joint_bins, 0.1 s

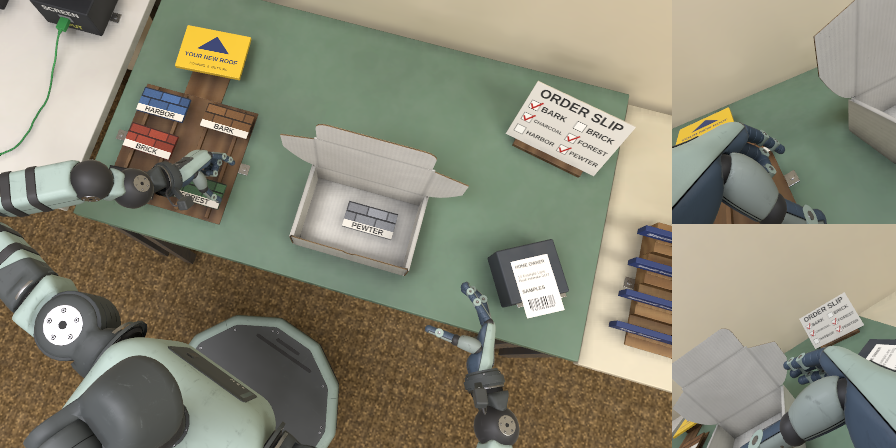R joints 140 113 43 125 25 -20 -18, 430 -261 213, 15 98 -12, 98 -16 -8, 81, tips 13 -10 103, 18 89 104, 3 90 105, -11 90 102. L joints 91 89 88 141 47 24 -20, 419 238 102, 15 -51 -85, -96 -28 0, 47, tips 13 2 104, 12 -80 105, 5 -36 62, -8 -34 55. Torso joints 654. Base. Camera 258 -157 1190, 19 14 -97, 56 -83 -1

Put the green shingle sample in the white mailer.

128 128 128 128 128 128 128 255 128 128 128 128 128 128 128 128 128 128 128 128 127 145 124 126 120 117 111 149 128 128 128 128 128 128 128 128 128 128 128 128 128 128 128 128
